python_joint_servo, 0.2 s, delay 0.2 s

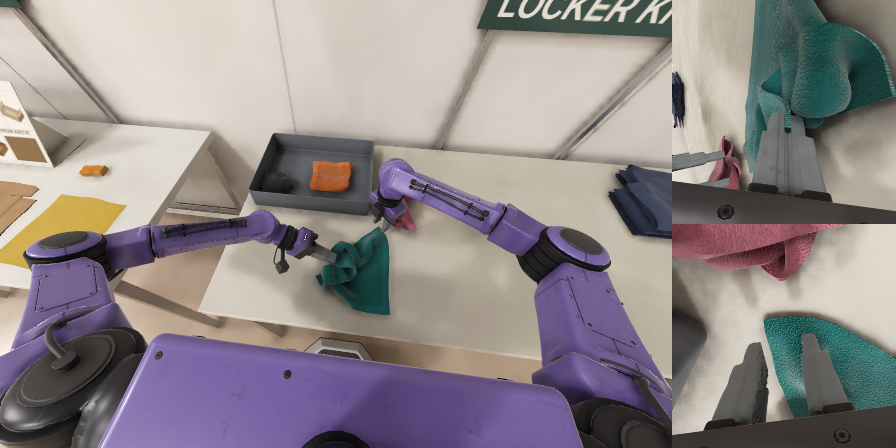R joints 73 28 94 87 -72 -103 -41, 525 -88 880, 0 0 -100, -75 -66 0, 30. L joints 63 59 84 112 -42 -40 20, 392 57 874, -7 -84 -53, 4 53 -85, 3. Torso joints 783. Base. Head 7 57. Camera 119 9 1486, 54 7 -84, 12 -99 0
right.servo_j([1.275, 0.493, 1.648, 1.516, -1.263, -1.804, -0.710])
right.gripper.move(0.030)
left.servo_j([1.097, 1.035, 1.466, 1.958, -0.725, -0.693, 0.353])
left.gripper.move(0.003)
torso.move(0.783)
base.move(0.000, 0.000, 0.000)
head.move(0.121, 0.999)

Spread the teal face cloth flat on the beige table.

right.servo_j([1.226, 0.478, 1.620, 1.483, -1.336, -1.728, -0.726])
right.gripper.move(0.027)
left.servo_j([1.095, 1.035, 1.468, 1.958, -0.721, -0.693, 0.349])
left.gripper.move(0.000)
head.move(0.120, 0.999)
